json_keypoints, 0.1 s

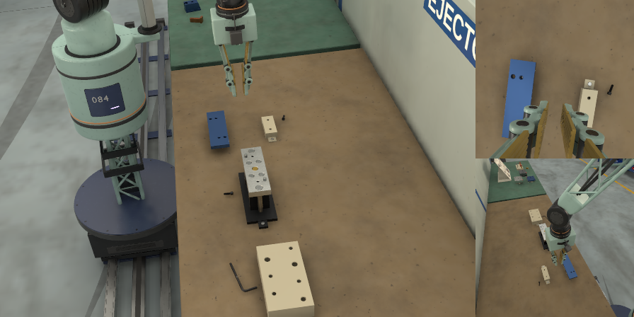R 526 411 1018, 0 1 -100, 14 99 1, 21. Base. Camera 1993 101 1944, -77 15 -62, 25 97 -7
{"arm": {"points": [525.3, 409.5, 1137.9, 522.8, 390.3, 1017.7, 528.5, 430.7, 1018.1]}, "base": [0.0, 0.0, 0.000]}

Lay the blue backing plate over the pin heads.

{"arm": {"points": [525.4, 405.0, 1134.9, 520.2, 366.0, 1014.6, 531.3, 446.0, 1015.3]}}
